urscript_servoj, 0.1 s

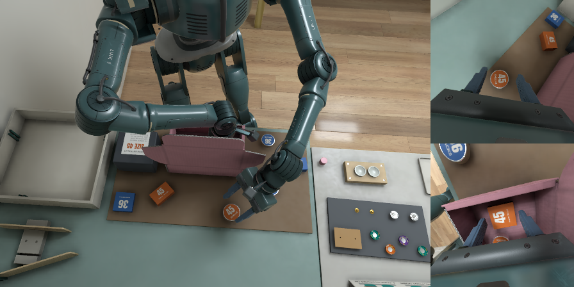R joints 94 29 -116 113 -97 63 21, 380 -76 43, 2 7 -100, 90 -44 -1, 69. L joints 68 0 -71 51 -92 60 -46, 568 -133 80, 6 -63 -78, -100 -7 -2, 64. Torso joints 383. Base. Camera 732 -271 926, -39 18 -90, 38 92 2
servoj([1.6451, 0.5027, -2.0190, 1.9770, -1.6977, 1.0939, 0.3711]) # right
rq_move(94) # right
servoj([1.1949, -0.0069, -1.2428, 0.8884, -1.6103, 1.0466, -0.8036]) # left
rq_move(107) # left
set_torso([0.383])
set_base([0.000, 0.000, 0.0000])

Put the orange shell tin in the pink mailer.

servoj([1.7281, 0.5448, -1.9689, 2.0497, -1.6244, 1.1660, 0.3911]) # right
servoj([1.1599, -0.0330, -1.2483, 0.8238, -1.6087, 1.0138, -0.8618]) # left
rq_move(114) # left
set_base([0.000, 0.000, -0.0001])
